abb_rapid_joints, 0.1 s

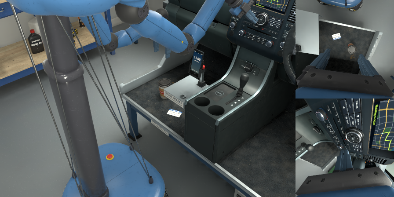R joints -5 41 86 -30 -91 103, 743 -266 389, 54 -45 -71, 74 -14 66, 2. L joints -8 16 90 0 -107 8, 527 151 131, -1 0 -100, 0 100 0, 88. Torso joints 652. Base. Camera -523 -1055 1051, 48 62 -61, 77 -64 -5
T_ROB_R: MoveAbsJ [-5.4,41.1,85.6,-30.2,-91.2,103.1], vmax, fine, tool0;
T_ROB_R: g_MoveTo 1.6;
T_ROB_L: MoveAbsJ [-8.3,16.4,90.3,0.0,-106.9,8.0], vmax, fine, tool0;
T_ROB_L: g_MoveTo 87.6;
Set_torso [652.2];
Set_base [0.0,0.0,0.0];

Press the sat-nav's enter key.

T_ROB_R: MoveAbsJ [-5.7,36.5,97.3,-30.6,-97.5,99.8], vmax, fine, tool0;
T_ROB_R: g_MoveTo 37.2;
T_ROB_L: MoveAbsJ [-8.3,16.4,90.2,0.0,-106.9,8.0], vmax, fine, tool0;
